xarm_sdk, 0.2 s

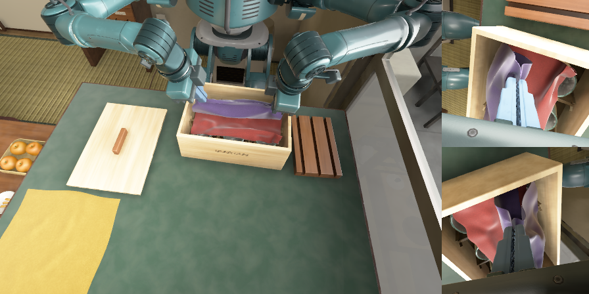R 405 -37 885, -27 31 -91, -95 3 30, 2. L 408 156 884, -31 -4 -95, 95 -2 -30, 2. Base. Camera 828 56 1342, -52 -5 -85, -12 99 2
right.set_servo_cartesian([405.5, -36.7, 885.5, 161.8, 16.9, -97.3])
right.set_gripper_position(14)
left.set_servo_cartesian([407.5, 155.6, 884.4, -162.2, 2.7, 89.5])
left.set_gripper_position(14)
base.move(0.0, 0.0, 0.0)

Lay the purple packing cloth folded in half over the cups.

right.set_servo_cartesian([416.4, -36.8, 876.3, 162.0, 16.9, -97.2])
right.set_gripper_position(0)
left.set_servo_cartesian([418.1, 155.2, 875.6, -162.4, 2.7, 89.5])
left.set_gripper_position(0)
base.move(0.1, 0.1, 0.0)
